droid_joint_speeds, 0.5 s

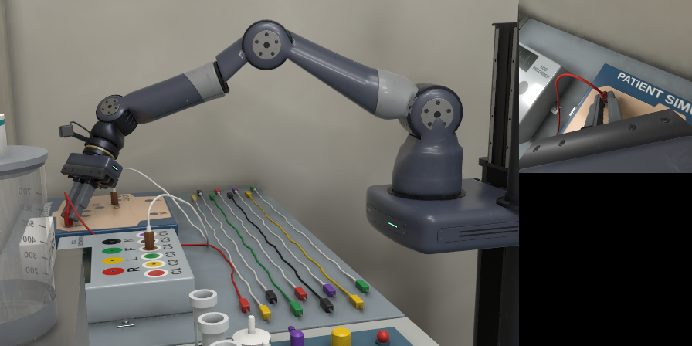R joints 13 72 37 40 55 -76, 788 -42 923, 44 44 -78, 70 -71 0, 11. Torso joints 540. Base. Camera 718 1205 1237, -23 -95 -20, -97 24 -2

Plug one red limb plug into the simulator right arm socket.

[0.00, -0.04, 0.00, -0.02, 0.03, 0.03, 1.00, -0.001, 0.000, 0.000, 0.000]
